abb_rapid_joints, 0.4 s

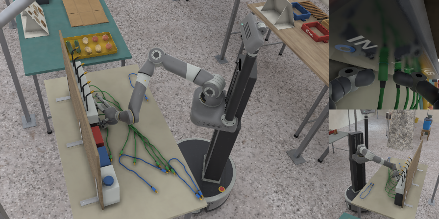R joints 18 77 58 107 60 -98 -3, 752 173 859, 87 -22 -43, 29 -48 83, 27, tips 0 -26 158, 30 122 160, 0 24 160, -30 124 157. Torso joints 742. Base. Camera 231 1498 2454, 5 -68 -73, -98 -17 9
MoveAbsJ [18.5,76.9,58.3,107.0,59.9,-98.1,-3.1], vmax, fine, tool0;
g_MoveTo 26.6;
Set_thumb [0.0,-26.3,158.0];
Set_index [30.3,121.8,159.7];
Set_middle [0.0,23.7,160.3];
Set_ring [-30.3,124.2,157.5];
Set_torso [741.8];
Set_base [0.0,0.0,0.0];

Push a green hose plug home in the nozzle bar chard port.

MoveAbsJ [21.3,74.7,61.1,114.2,62.8,-100.4,-0.5], vmax, fine, tool0;
g_MoveTo 27.1;
Set_thumb [0.0,-26.1,158.1];
Set_index [30.3,125.5,155.5];
Set_middle [0.0,24.1,160.3];
Set_ring [-30.3,124.5,157.4];
Set_base [-0.1,0.0,0.0];
